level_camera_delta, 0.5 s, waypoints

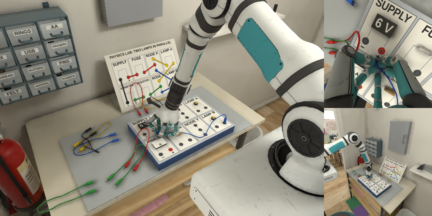R 2 746 745, -29 96 -4, 95 29 14, 36, tips 0 -26 133, 11 -2 140, 15 21 132, -16 21 132, -10 -2 140. Base. Camera 811, 1 63 77, 100 -1 0

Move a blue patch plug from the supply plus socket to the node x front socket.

R500459500500500500501t500501500i490501494m501500501r500500501l510501494 B500500500
